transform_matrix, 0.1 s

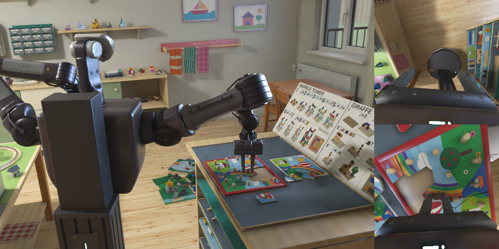R 293 -517 39, 0 0 -100, 1 100 0, 24. L 283 138 205, 0 0 -100, 0 -100 0, 110. Base. Camera -983 -361 667, 95 6 -32, 5 -100 -4
right matrix: -1.000 0.011 -0.002 0.293 0.011 1.000 0.000 -0.517 0.002 0.000 -1.000 0.039; gripper: 0.024
left matrix: 1.000 0.000 -0.001 0.283 0.000 -1.000 0.001 0.138 -0.001 -0.001 -1.000 0.205; gripper: 0.110
base: 0.000 0.000 0.000

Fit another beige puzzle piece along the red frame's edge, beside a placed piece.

right matrix: -1.000 0.011 0.001 0.287 0.011 1.000 -0.003 -0.519 -0.001 -0.003 -1.000 0.059
